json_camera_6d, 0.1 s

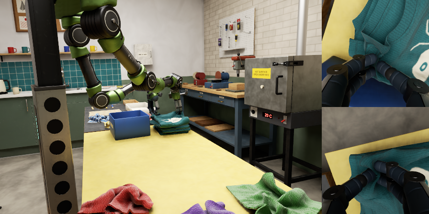R 121 29 1643, 19 96 21, 16 18 -97, 0, tips 0 -7 146, 12 6 147, -12 7 147. L -44 41 1600, 9 98 19, 63 9 -77, 0, tips 0 10 147, 12 -6 148, -12 -5 148. Base. Camera 1227, -4 -98 -17
{"right": {"position": [0.121, 0.029, 1.643], "rotation": [0.969, -0.219, 0.118, 0.159, 0.183, -0.970], "gripper": 0.000, "thumb": [0.000, -0.007, 0.146], "index": [0.012, 0.006, 0.147], "middle": [-0.012, 0.007, 0.147]}, "left": {"position": [-0.044, 0.041, 1.600], "rotation": [0.772, -0.185, 0.608, 0.629, 0.090, -0.772], "gripper": 0.000, "thumb": [0.000, 0.010, 0.147], "index": [0.012, -0.006, 0.148], "middle": [-0.012, -0.005, 0.148]}, "base": [0.000, 0.000, 0.000]}

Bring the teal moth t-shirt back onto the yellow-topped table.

{"right": {"position": [0.121, 0.028, 1.640], "rotation": [0.969, -0.219, 0.118, 0.160, 0.183, -0.970], "gripper": 0.000, "thumb": [0.000, 0.021, 0.129], "index": [0.012, -0.016, 0.135], "middle": [-0.012, -0.017, 0.135]}, "left": {"position": [-0.043, 0.039, 1.598], "rotation": [0.772, -0.188, 0.607, 0.629, 0.085, -0.773], "gripper": 0.000, "thumb": [0.000, -0.019, 0.129], "index": [0.012, 0.018, 0.135], "middle": [-0.012, 0.020, 0.135]}, "base": [0.000, 0.000, 0.000]}
